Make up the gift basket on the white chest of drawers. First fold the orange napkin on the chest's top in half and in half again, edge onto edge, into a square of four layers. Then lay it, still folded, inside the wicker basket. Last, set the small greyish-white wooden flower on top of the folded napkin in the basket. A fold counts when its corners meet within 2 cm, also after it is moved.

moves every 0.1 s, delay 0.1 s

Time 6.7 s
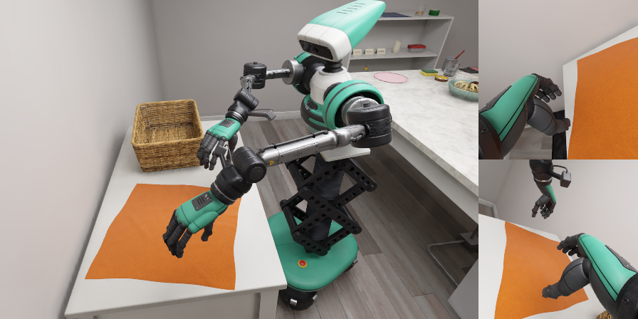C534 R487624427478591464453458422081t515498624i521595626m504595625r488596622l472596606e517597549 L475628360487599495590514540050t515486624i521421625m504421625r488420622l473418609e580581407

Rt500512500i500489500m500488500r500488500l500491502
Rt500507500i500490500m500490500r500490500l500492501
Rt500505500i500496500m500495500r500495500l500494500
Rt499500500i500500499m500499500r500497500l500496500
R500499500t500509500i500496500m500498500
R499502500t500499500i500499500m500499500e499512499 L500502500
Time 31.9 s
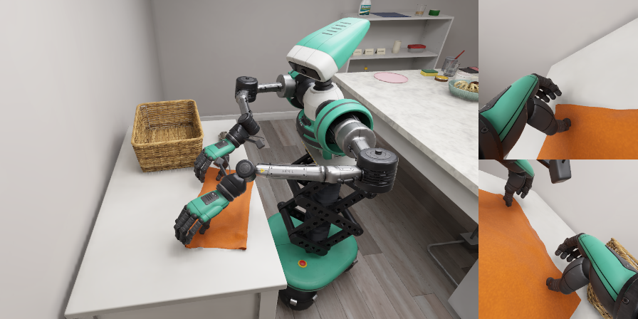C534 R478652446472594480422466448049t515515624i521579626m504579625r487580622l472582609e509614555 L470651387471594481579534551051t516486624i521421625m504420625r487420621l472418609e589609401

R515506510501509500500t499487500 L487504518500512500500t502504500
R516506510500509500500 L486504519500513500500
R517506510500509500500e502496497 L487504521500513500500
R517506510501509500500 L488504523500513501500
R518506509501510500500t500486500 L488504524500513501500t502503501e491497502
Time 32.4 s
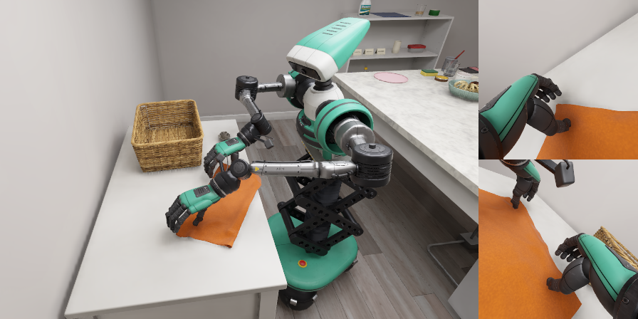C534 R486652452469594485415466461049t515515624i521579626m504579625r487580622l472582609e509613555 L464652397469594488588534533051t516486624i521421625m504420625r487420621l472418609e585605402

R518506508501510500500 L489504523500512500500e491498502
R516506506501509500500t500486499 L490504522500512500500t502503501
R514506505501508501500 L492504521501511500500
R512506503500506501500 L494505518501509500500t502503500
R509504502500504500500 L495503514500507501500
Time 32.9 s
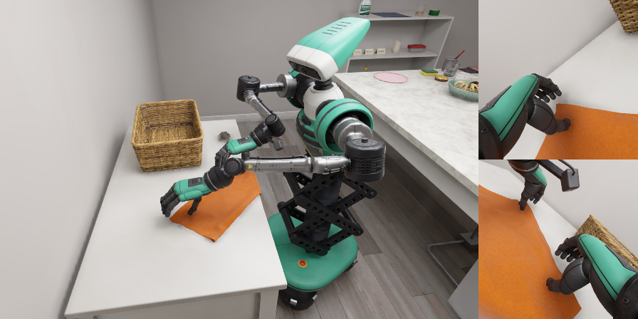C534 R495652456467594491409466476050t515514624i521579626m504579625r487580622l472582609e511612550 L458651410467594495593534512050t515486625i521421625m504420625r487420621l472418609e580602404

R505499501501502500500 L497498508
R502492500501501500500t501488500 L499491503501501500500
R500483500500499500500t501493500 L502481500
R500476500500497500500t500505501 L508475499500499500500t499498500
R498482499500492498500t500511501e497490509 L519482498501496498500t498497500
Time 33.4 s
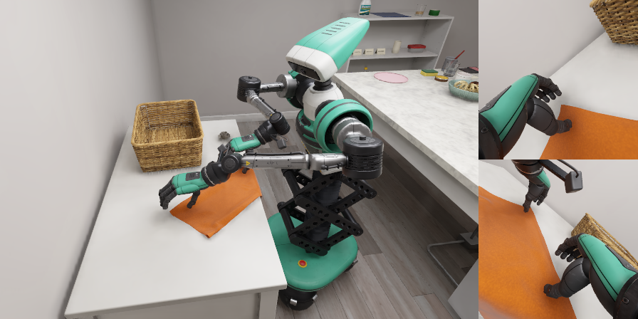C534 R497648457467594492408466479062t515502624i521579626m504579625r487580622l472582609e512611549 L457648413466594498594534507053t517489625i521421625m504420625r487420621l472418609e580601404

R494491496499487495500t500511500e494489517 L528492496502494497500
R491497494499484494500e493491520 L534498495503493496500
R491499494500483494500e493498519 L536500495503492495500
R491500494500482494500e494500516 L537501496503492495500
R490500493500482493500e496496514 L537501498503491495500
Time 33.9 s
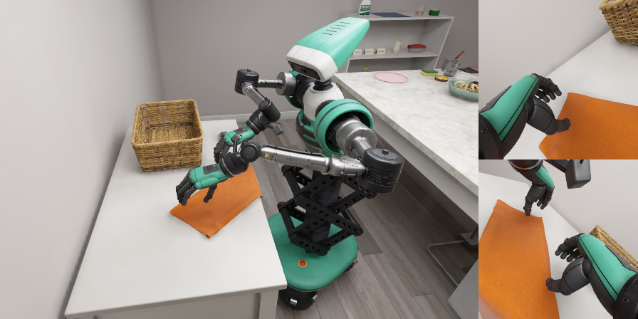C534 R494643454478596485413474458050t515514624i521579626m504579625r487580622l472582609e509607557 L472643411471596498594529518051t515486625i521421625m504420625r487420621l472418609e593610401

R490500492500482493500e497498509 L536501502504490495500
R489500491501483493500e498503505 L534501505504489494500
R487501490502483494500e500501500 L531501509505488494500
R486500489502482494500e501503495 L530501513506487494500
R486500488502482494500e502509487 L529501517507486494500
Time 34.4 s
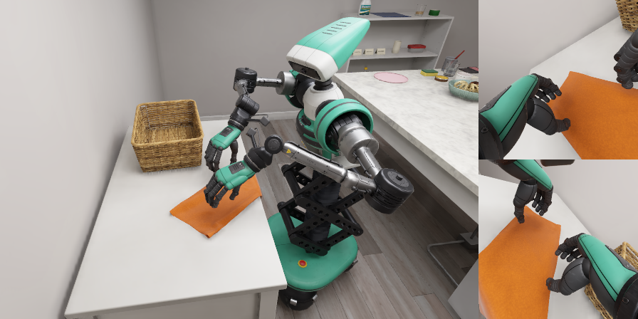C534 R489643449496599483430485430050t515514624i521579626m504579625r487580622l472582609e508606561 L491643413479598500591519538051t515486625i521421625m504420625r487420621l472418609e602627401

R486501487502483494500e505507482 L527500519507485494500
R487501489502486495500e508500481 L523500517507487495500
R490500491502489497500 L519501513506490496500
R495500495501494499500 L511500508503494497500
hold
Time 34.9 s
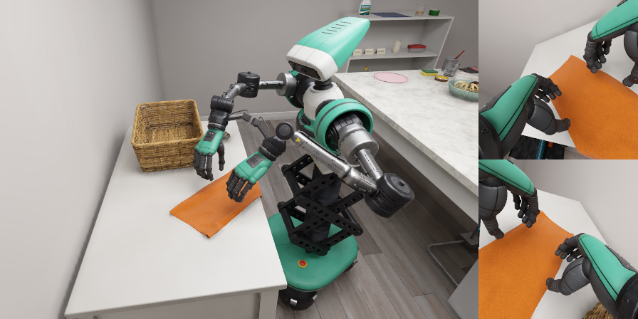C534 R482643443510599489451495413050t515514624i521579626m504579625r487580622l472582609e511609551 L505643422486599508580506560051t515486625i521421625m504420625r487420621l472418609e604631402

R499500501500500500500
hold
hold
R502509497 L502509498501499500500
R502518495 L503518496501498500500
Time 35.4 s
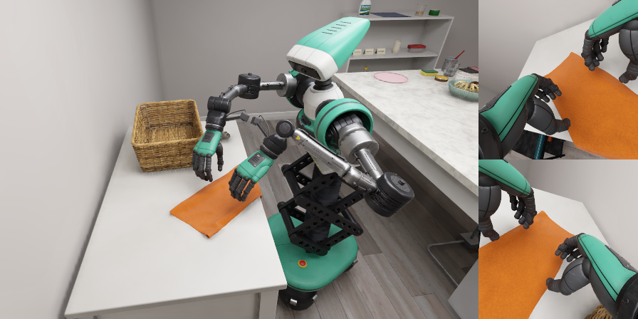C534 R482644443511599489453496412050t515514624i521579626m504579625r487580622l472582609e512609550 L506643423488599509579504562051t515486625i521421625m504420625r487420621l472418609e603630402

R502520495 L502520496500498501500
R501517497499501499500 L501517498
R501516499 L501516500
R500514501500500500500 L500514500
R500508501 L500508500
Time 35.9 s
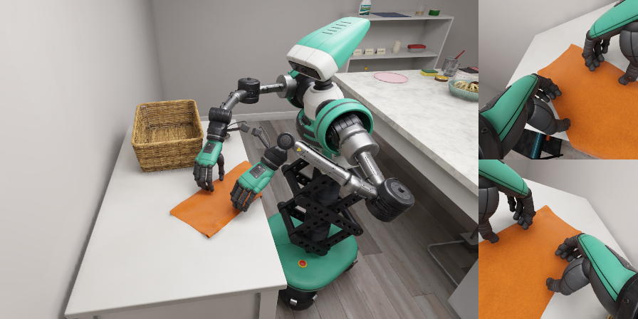C534 R483653441512599488452495412050t515514624i521579626m504579625r487580622l472582609e511614550 L507653422487599509577505564051t515486625i521421625m504420625r487420621l472418609e607637404

hold
R500505499
Rt498498501
Rt499501501i500497500m500497500r500497500l500497500 L499505500t500498500i500503500m500503500r500503500l500504500
R500507499t499503501i500495500m500495500r500495500l500494500 L499506500t500496500i500505500m500505500r500505500l500506500
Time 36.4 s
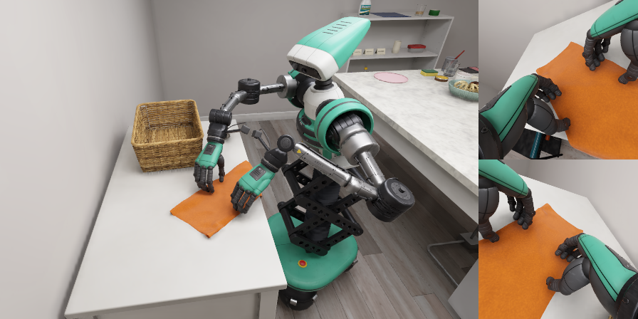C534 R483654441512599489452496412048t516516624i521579626m504580625r487580622l472582609e511615550 L507654422487599509577504564050t515485624i521421625m504420625r487420621l472418609e607638404

R499509499t499504500i500495500r500494500 L499508499i500505500r500505500l500506500
Ri500494500m500495500r500494500l500494500 Lt500496500i500505500m500505500r500505500l500506500
Rt500504500i500494500m500495500r500494499l500495500 Lt500496500i500505500m500505500r500505500l500506500
Ri500494500m500495500r500494500l500495500 Lt500496500i500505500m500505500r500505500l500506500
Ri500494499m500495500r500494500l500495500 Li500506500m500505500r500505500l500505500
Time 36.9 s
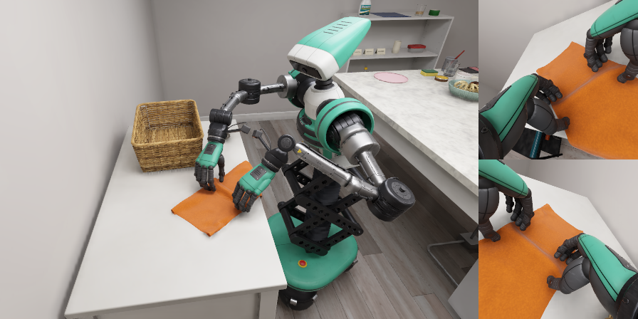C534 R483654442512599489452496412039t515518624i521571626m504573625r487571622l472574609e512615549 L507654422487599509577504563041t515483624i521428626m504427625r487428621l472427609e607638404

Rt499504500i500494500m500495500r500495500l500495500 Lt500495500i500506500m500505500r500505500l500505500
Rt499505500i500495500m500495500r500494500l500495500 Li500506500m500505500r500505500l500505500
Ri500496500m500495500r500494500l500495500 Li500506500m500505500r500505500l500505500
Rt500501500i500494500m500495500r500495500l500495500 Lt500494500i500506500m500505500r500505500l500505500
Rm499495500r500494500l500495500 Li500506500m500505500r500505500l500505500
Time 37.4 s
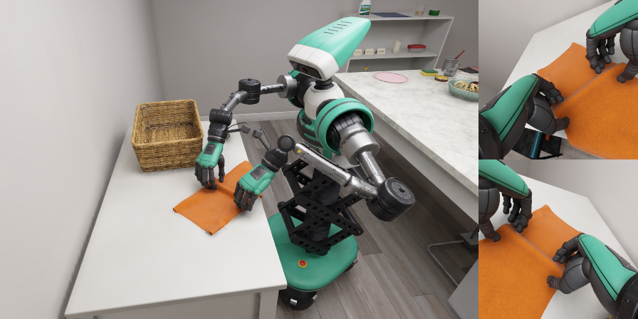C534 R484654442512599489452496412030t515519624i521563625m505566625r487562622l472566609e512615549 L507654422487599509577504563032t515483624i521437626m504434625r487436621l472436609e607638404

Ri500495500m499495500r500494500l500495500 Lt500493500i500506500m500505500r500505500l500505500
R498509498i500494500m500496500r500494500l500495500 Lt500493500i500506500m500505500r500505500l501505500
Ri500494499m500496500r500494500l500495500 Lt500492500i500506500m500505500r500505500l501505500
Ri500494499m500496500r500494500l500495500 Lt499492500i500507499m500505500r500505500l500505500
Ri500495499m500496500r500494500l501495500 Lt499492500i500507499m500505500r500505500l500505500
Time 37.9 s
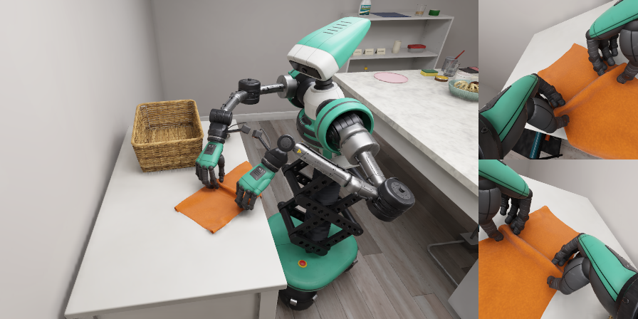C534 R484654441512599489453496412024t515518624i521554626m504560625r487553622l472558609e512615549 L507654422486599509577505563020t516478625i521446626m504441625r487444622l473444609e607638404

Rm500496500l501495500 Lt499492500m500505500r500505500l500505500
Ri500497500m500496501l500495500 Lt499492500i500503499m500505500r500505500l500504500
Ri500497500m500496501l500496500 Lt499492500m500505500r500505500
Rm500496500 Lt499492499m500505500
Rt501520497i500494498m500498499 Lt499496499m500505500
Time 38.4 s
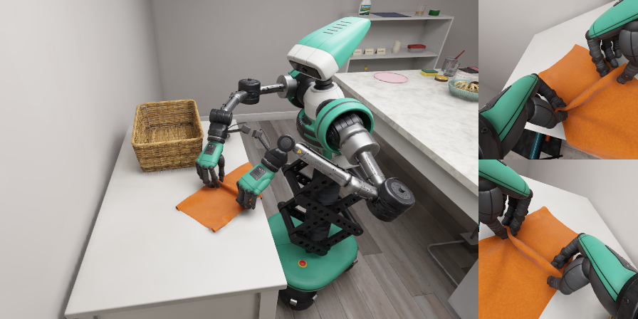C534 R484654441512599488453495412018t515518624i521549625m505554625r487547622l472550609e512615549 L507654422486599509577505563004t516469625i521454624m504447625r487451622l472450609e607638404

Rt503534491i499488494m500495497 Lt499495499m499503500
Rt504542485i498482491m500492496 Lt501482495i499508497m500503498
Rt504533486i498482490m500491497 Lt503469487i498514493m500505496
Lt504459480i497520490m501508495
Rt504533485m501491497 Lt504461480
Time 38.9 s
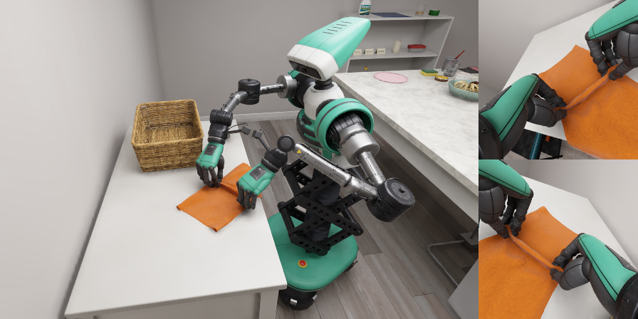C534 R483654441511599488453495412000t515533623i520547624m504550623r488545621l472549609e511615549 L507654422486599509577505563000t516465625i522452625m504452624r487453622l472451609e607638404

Rm501491496
Rt503533484m501490496 Li497522488
hold
hold
Rt503533484m502492497
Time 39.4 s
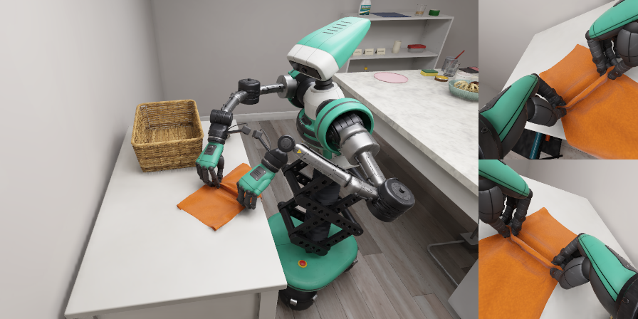C534 R483654441511599488452495412000t516534623i522548625m503546623r488545621l472549609e511615550 L507654422486599509577505564000t516463624i522450625m505452624r487454621l472451609e607638404

hold
R498505500t503534484 L499504499
R498495500 L499494499
R496483500500501500500 L497482498
R494473499498502501500m502491496e502484500 L492472497499502501500t504467484i497520490m499506497
R492470499497503502500 L489469496498503503500t502475490i497516493m499504498
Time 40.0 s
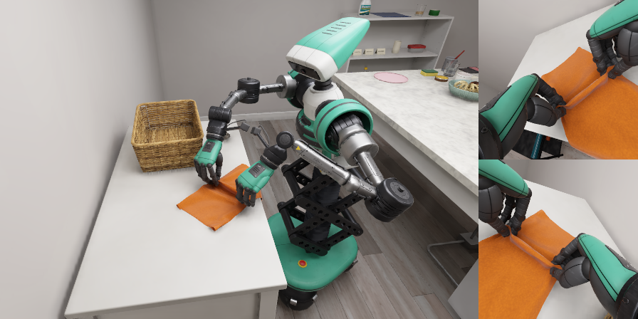C534 R482650441511599488452495413000t517536623i522549625m503546624r487547622l472549609e512614549 L505649421487599509577505563000t516463624i522450625m505452624r487453622l472451609e606636403

R489470498496504502500m501491495 L486470495497504504500t501482494i498513495m499502499
R487474497496504502500e504487497 L485474494497504504500
R488479497496503502500e504485499 L486479494497503504500t501481493m501503499
R491484498497503502500 L489484496498503503500
R496491500m499490494 L495491498
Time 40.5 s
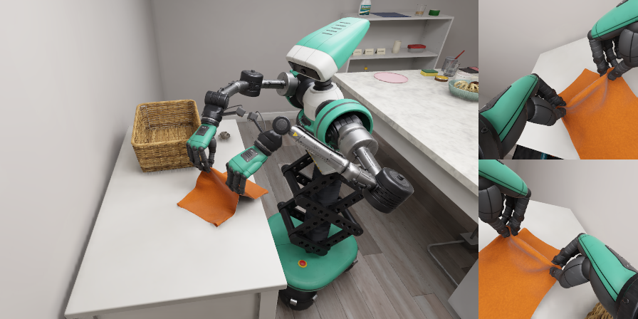C534 R476636439506598481446487417000t517535623i522549625m506547625r487547622l472549609e513605548 L498635418481598505581513558000t515463625i522450625m504452624r487453622l472451609e601625401

L499498500500500501500
hold
Rt503533484
hold
R500500500
R497491501498501501500 L496491499499502502500
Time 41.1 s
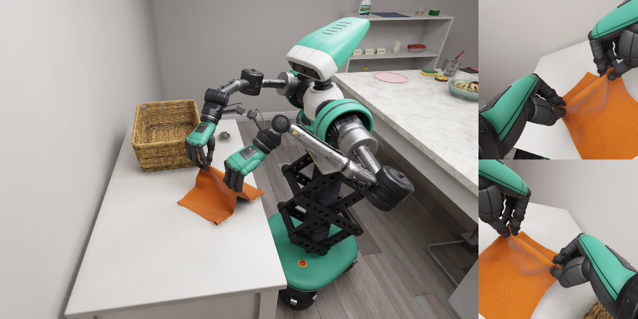C534 R475634439505598480446486417000t517536623i522550625m504545625r487547622l472549609e514604548 L497634418480598505581514557000t515463625i522450625m505452624r487453622l472451609e601624401

R493478502496504502500 L490478498497504504500
R490467503495507504500 L485467498496507505500
R488463504494508505500 L482463498496509507500
R487465504493511505500 L478465497496511508500t502480493
R485470504493514506500i496477488 L473470495496513509500t503476491i498515494m500504498
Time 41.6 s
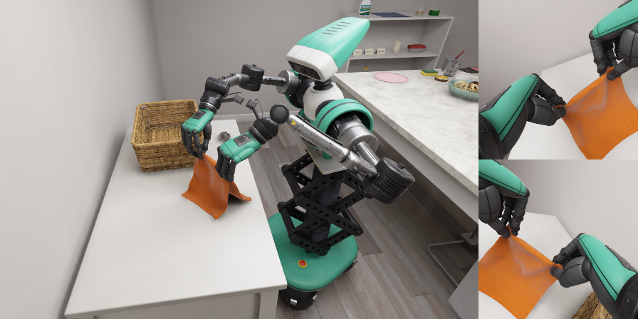C534 R471622440498596473440477424000t517537623i522550626m504545625r487547622l472549609e514599550 L491621417473596502585523548000t515463625i522450625m505452624r487453622l472451609e598616401

R484477504494515507500e505482505 L470476494497515509500t503472488i497517492m500505497
R484484504494516506500 L468483495497517508500t504469486i498519491m500506497
R483490503495517506500 L466490495498517508500t505466483i499522490m500507496
R482493502496517506500 L464494495499517508500t505463480i496523488m501509495e484486503
R483496501497515505500e506501489 L467497495499515507500
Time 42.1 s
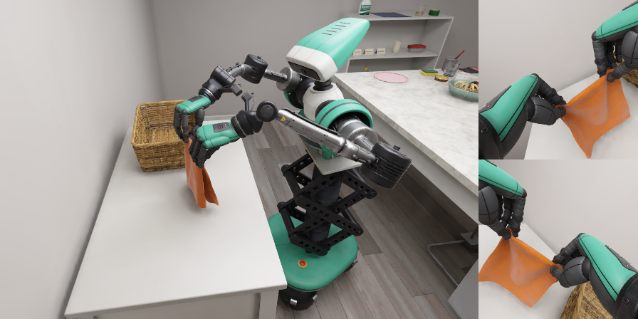C534 R461610441478591465424462447000t517537623i522550626m504545625r487547622l472549609e517591552 L474609414460592506590538521000t515462625i522450626m504452624r487453622l472451609e593604402

R486499501498513504500e504505487 L473500495500513505500
R491501501499509502500 L483500497500508504500
L493500499
Lt504467484i496521490m497508496
R501499501500500501500 Lt502475489i497517492m497506497
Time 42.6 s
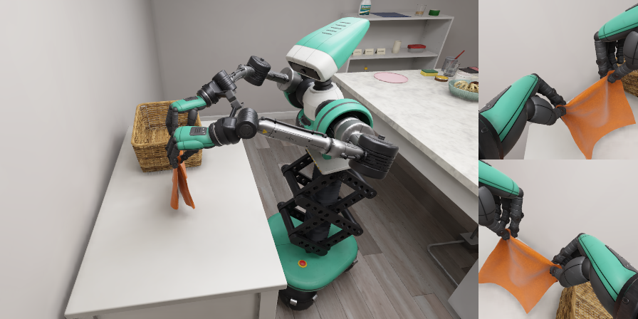C534 R454609442466588467418456464000t517537623i522550626m504545624r487547622l472549609e519592547 L461608412455588514589545503000t516462624i522450626m508451625r487453622l472451609e586600403

Lt501482493i497513495m497504498
hold
hold
hold
hold
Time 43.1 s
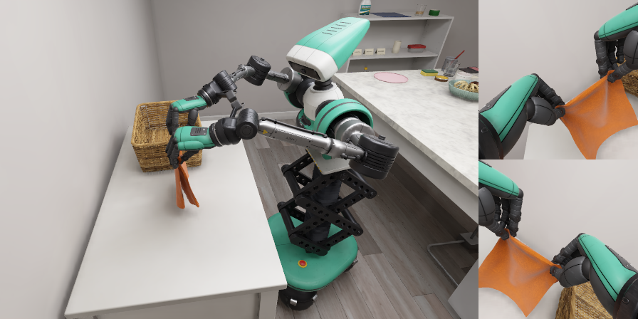C534 R454609442466588467418455464000t517537623i522550626m504545624r487547622l472549609e519591547 L461609412455588514589545503000t514462624i519449626m504452625r487453622l472451609e586600403

hold
hold
hold
hold
hold
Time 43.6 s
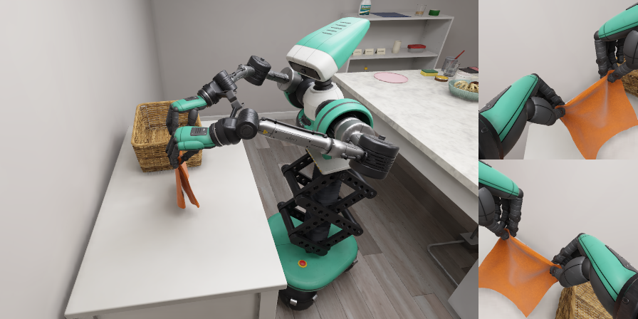C534 R454609442466588467418455464000t517537623i522550626m504545624r487547622l472549609e519592547 L462609412455588514589545504000t513462624i519449626m504452625r487453622l472451609e586600403

hold
hold
hold
hold
hold
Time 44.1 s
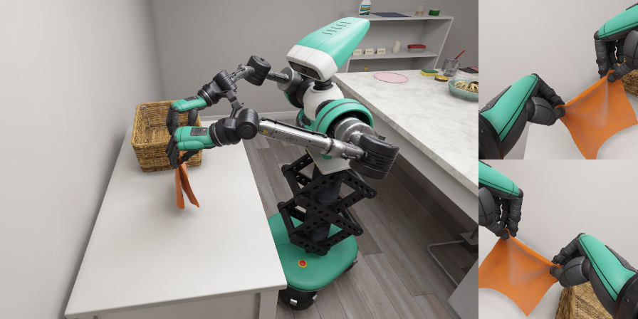C534 R454609442466588467418455464000t517537623i522550626m504545624r487547622l472549609e519592547 L462609412455588514589545504000t513462624i519449626m504452625r487453622l472451609e586600403

hold
hold
hold
hold
hold
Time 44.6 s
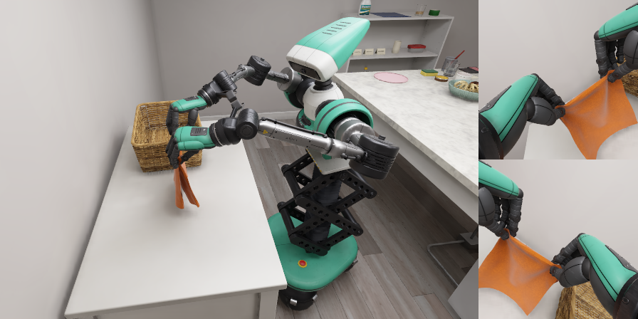C534 R454609442466588467418455464000t517537623i522550626m504545624r487547622l472549609e519592547 L462609412455588514589545504000t513462624i519449626m504452625r487453622l472451609e586600403

hold
hold
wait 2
R499501500 L499500500
R493506498499500503500 L492505498500501503500
R487512497497501506500e493516498 L485512496500501507500
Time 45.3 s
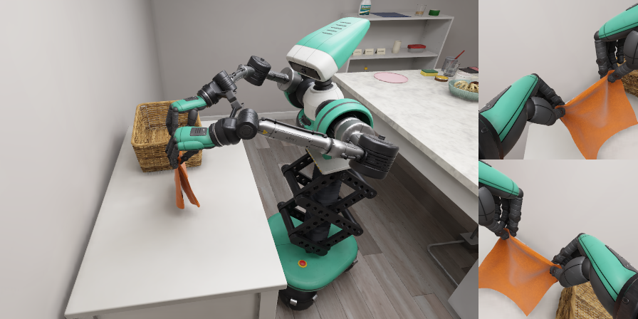C534 R454609442465588467419454464000t517537623i522550626m504545624r487547622l472549609e519592547 L461609412454588514589546503000t513462624i519449626m504452625r487453622l472451609e586600403

R489518498497501506500e490519503 L488518497500501507500
R498521499498501505500e490516507 L498520498500501506500t504480492i501515494m501504498e501508497
R512516502498501504500e490509512 L512517501500500504500t503481493i501514494e516519494
R524509505498500503500e490505516 L523510505500500503500e522524494
R530506507499500502500e490506516 L530507506500500502500i497513495
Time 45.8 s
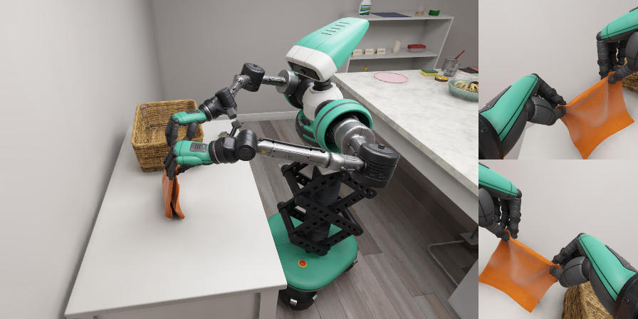C534 R453618441457583464423445468000t517537623i522550626m504545624r487547622l472549609e515599549 L460618412446583514584554502000t515462624i522450626m504451625r487453622l472451609e588605402

R531504507e494500514 L532503507t503478491i498515494m500505498
R532503507500500501500 L532503507500500501500t503474489i498517492m500506497
R532502507 L532503507t504471486i497519491m501507496
R533503507500500500500 L533504506t504468484i495520491m501507496
R532502507 L533502506500500500500t504465482i495522489m501508495
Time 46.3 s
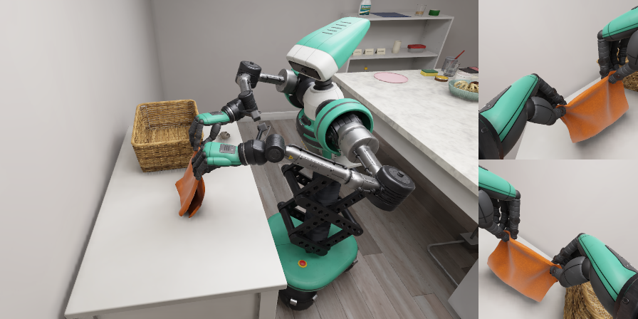C534 R471620445455581463424443468000t517537623i522550626m504545624r487547622l472549609e511599557 L477620416443581514582557502000t515462624i523450626m504452625r487453622l472451609e601623401

R528502506500500500500e501494504 L529502506t505463480i496523488m501509495e517528507
R523501505500500501500 L524501505500501500500
R514500503 L514501502
hold
L500500500t505467483i497523489m501508496
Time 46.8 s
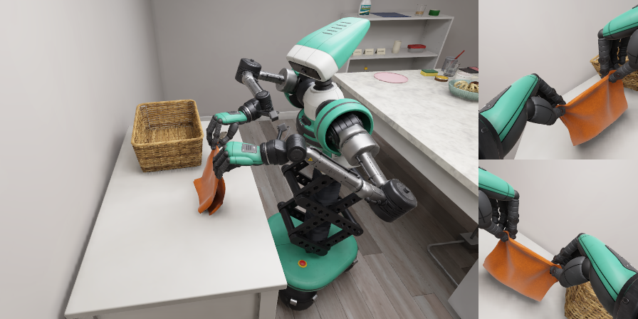C534 R482621448454580463425442468000t517537623i522550626m504545624r487547622l472549609e511597559 L489621418443581514582558501000t515461624i522449626m504452625r487453622l472451609e609638404

Lt503474489i497518492m501506497
Lt502482493i498514494m500504498
Lm500504498
hold
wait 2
R510509502 L510508503
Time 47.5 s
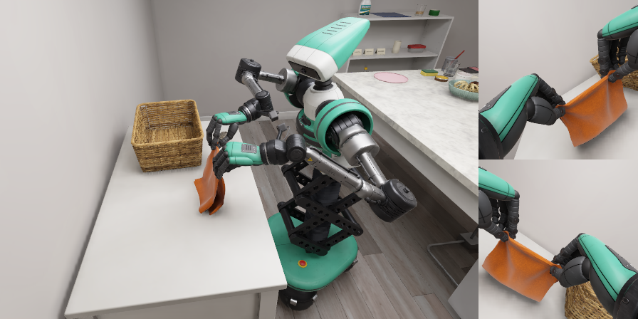C534 R482621448454581463425442468000t517537623i522550626m504545624r487547622l472549609e511597559 L489621418443581514582557501000t514462624i521449626m504452625r487453622l472451609e609638404

R521518505 L521517505500500501500
R526522506500500501500 L526522505
R526522506499500502500 L527523505500500501500t503478491i499516493m501505497
R526524505e496519496 L525525505500500501500t504475489i498518492m501506497e525528524
R524526505e495528494 L524527505500500501500t505471487i500520491m501507496e526525526
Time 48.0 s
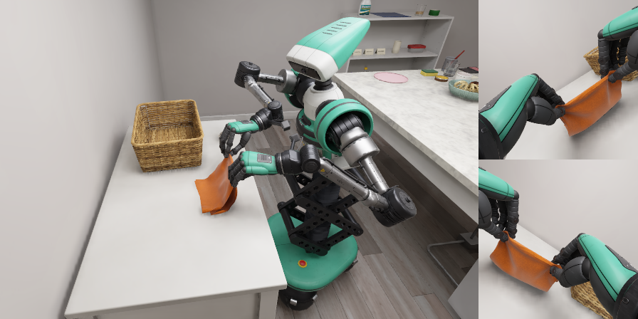C534 R494631450452579462426441469000t517537623i522550626m504545624r487547622l472549609e510600559 L500631421441580514581559502000t513462624i518448626m504451625r487453622l472451609e617651412

R523527505500500501500e496533494 L523527504t505468485i500522490m501508496
R523526505e497536495 L523526505500500501500t504472487i497520491m501507496
R522523505499501501500e500537493 L522523505t504469484i497522489m501508495
R520522504e501531494 L521522505t503472487i497520491m501507496
R518520504500500501500e503525495 L519520504500501500500t504468484i496521490m501508496
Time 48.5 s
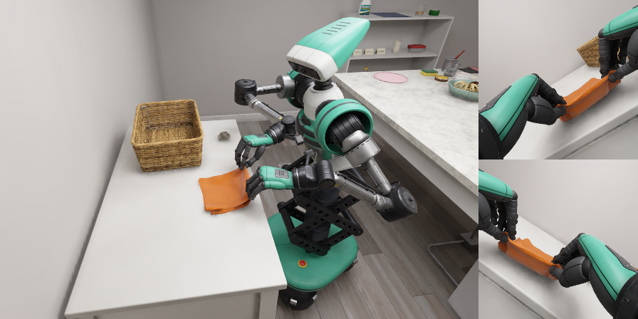C534 R506645453451578462427439470000t517537623i522550626m504545624r487547622l472549609e508618556 L513645423439578514579561502000t515461624i523449626m504452625r487453622l472451609e631663428

R516517503e503523496 L516516503500501501500t503475489i497518492m501506497
R510509502e502514497 L510509502t502482493i498514494m500504498
R503503501
hold
hold
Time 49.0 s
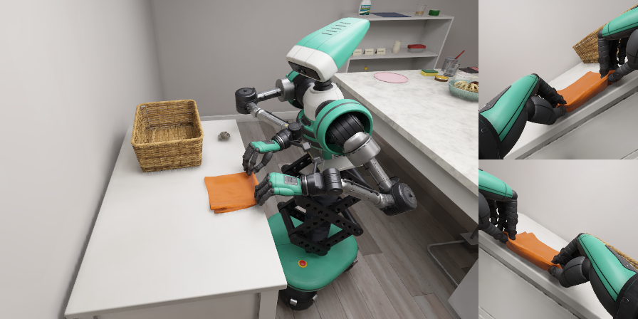C534 R512651454450578462427439469000t517537623i522550626m504545624r487547622l472549609e509627554 L518650424439578514579562501000t516461624i523449626m504451625r487453622l472451609e637668439

L500500500
hold
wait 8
Rt502532484i496478489m501492495r500501500 Lt501483494i496513495m500503498r500499500
Rt501520491i498489495m501502498r499508501l498507501 Lt500493497i498503499m500495500r499492501l498493501
Rt498499499i499509500m499514501r499518501l497517501 Lt500509500i499487501m500485501r499479501l498482502
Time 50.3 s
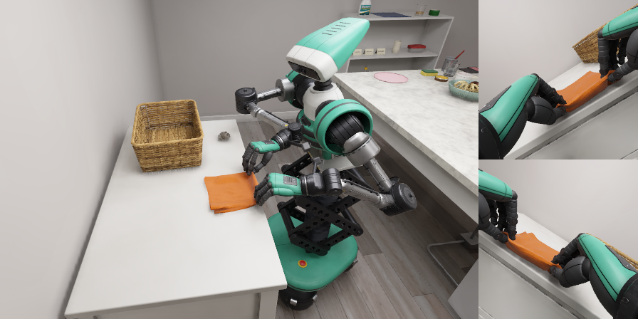C534 R512651454451578462427439469000t518537623i522550626m505546625r487548622l472549609e509627554 L518650424439578514579562501000t515461624i522449626m504451625r487453622l472450609e637667439

Rt497484502i500522501m498523502r499524500l500523500 Lt500519500i500477499m500475501r500476501l500476500
Rt498480502i499522499m499519500r500518499l501516499 Lt500522501i499477499m500481500r501485499
Rm500514499r501510499l501509499 Lt500513500i499486499m500488500r501491499
Rt500495500i499505499m500508499l501505499 Lr501494499l501494499
Ri500501500m500504501
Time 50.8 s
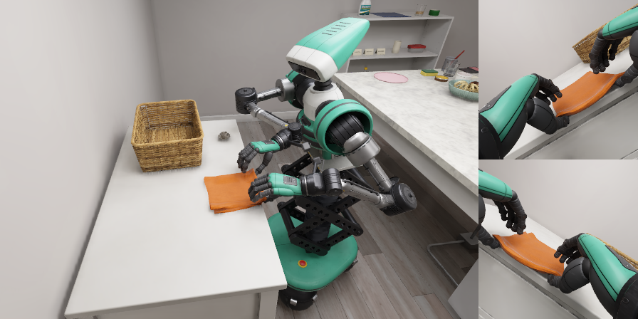C534 R512651454451578462427439469036t515520624i521573625m504571625r487573622l471573609e509627554 L518650424439578514579562501041t515481624i521425626m504426626r487427622l472425609e637667439

Rl501502500 Lr500498500
hold
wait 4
R500500502 L501499498
R501498510e498509508 L503498491
R501496517e497514514 L504496485
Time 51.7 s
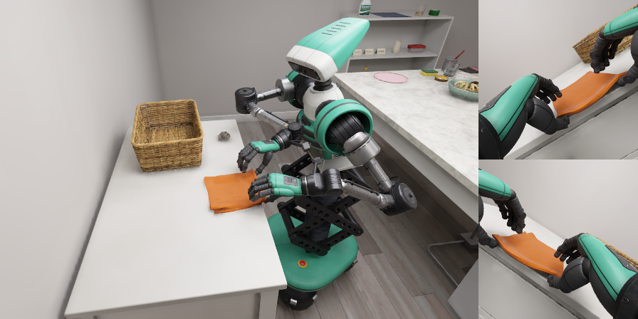C534 R512651455451578462427439469038t515520624i521574625m504573626r487574622l472576609e509627555 L518650423439578514579562501042t515482624i521425626m504425626r488424622l472422609e637667439

R500495520 L504495482
R500494520 L504493482500499499500
R498490520501500499500e494490517 L500489486499497497500
R496486520503499498500e493486520 L495484490499495495500
R493483521505498496500e493488523 L490480495499493491500
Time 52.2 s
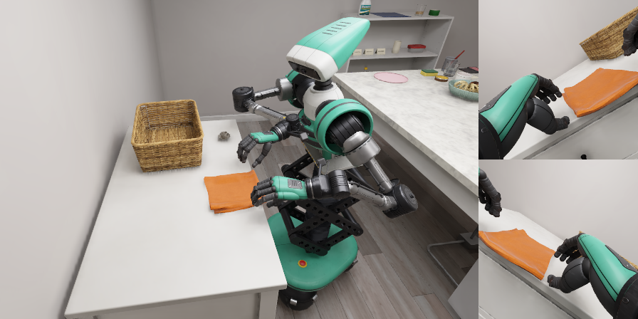C534 R511647466451579462427440468038t515520624i521574625m504573626r487574622l472576609e507629563 L519646415441580512580559503042t515482624i521425626m504425626r488424622l472422609e635666435

R491482522506497495500e494491524 L485479499498491488500
R491484521506497496500e496492523 L483484500498490487500
R491489519506498496500e497495521 L483491499499489487500
R492493517505498496500e499496518 L483496499499489487500
R493496516505498496500 L483500499499490486500
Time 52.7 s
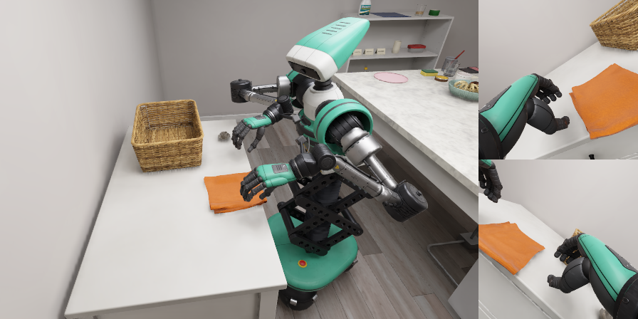C534 R507640477460586469424450459038t515520624i521574625m504573626r487574622l472576609e504624576 L512639413460591502590539517042t515482624i521425626m504425626r488424622l472422609e627650416

R493497516505498497500 L482501499500490486500
R493498516505498497500 L482502499500490487500
R493497516505498497500 L483502500500490487500
R493497515505497497500 L484503499501491487500
R494498512504498498500 L486502499501493489500
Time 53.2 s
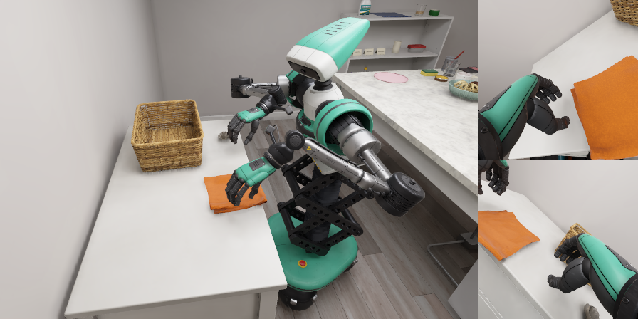C534 R503638486467591476423459451038t515520624i521574625m504573626r487574622l472576609e503624585 L504641412485599497593515535042t515482624i521425626m504425626r488424622l472422609e612631404

R496499509503499498500 L490502499501495492500
R499499505 L495501500
L499500500500499499500
hold
hold
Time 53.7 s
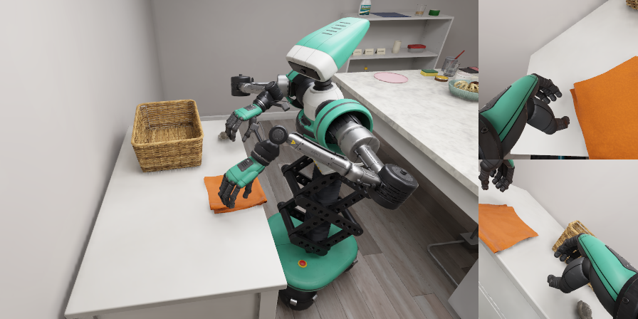C534 R502638489469593479423462448038t515520624i521574625m504573626r487574622l472576609e504623590 L500642412495600497591505541042t515482624i521425626m504425626r488424622l472422609e603622401

R500501487500499500500t500497500i500503500m500504500r500504500l500503500e499495488 L498500501500499500500t500503500i500497500m500497500r500497500l500497500
R500502473t500494500i500506500m500506500r500506500l500506500 L496501502500498499500t500509500i500492500m500491500r500491500l500492500
R500502464500498500500i500505500 L495502502500498498500t500510500i500491500m500490500r500490500l501493501
R500502460 L494502503500497497500
R501502459500498500500 L494501503500497497500l500498500
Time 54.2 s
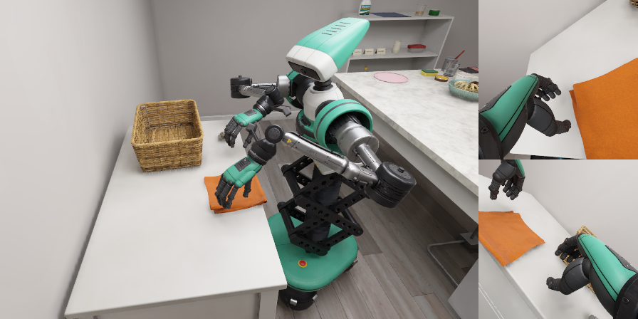C534 R502639477470593478424463447048t515515624i521579625m504579626r487579622l472581609e503622581 L499642412498600497590503544059t515490624i521416626m504416626r487415622l472414610e601620401

R501502459e505496465 L494501503500497498500i500499500l500498499
R501503461500498501500e506495468 L495502503500497498500
R502504465e506491473 L496503503500498498500l500499500
R502508471499499500500e506487479 L497505502
R502510476e506485483 L499507501500499499500
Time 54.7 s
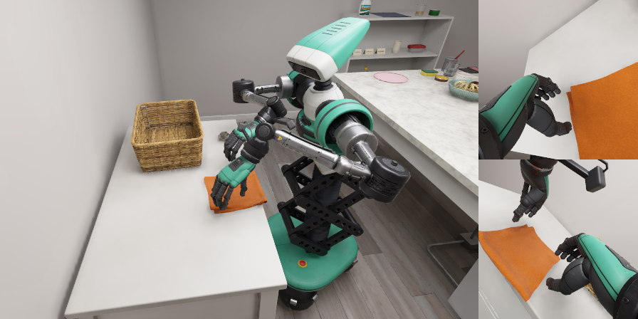C534 R503641456470593478426463444049t515515624i521579625m504579626r487580622l472582609e506619562 L496644414502600497588499548063t515492624i521415626m504414626r487414622l472411609e596616400

R503511480e505487487 L500509501
R503511484e505495487 L500509501
R501507491 L500505500
hold
hold
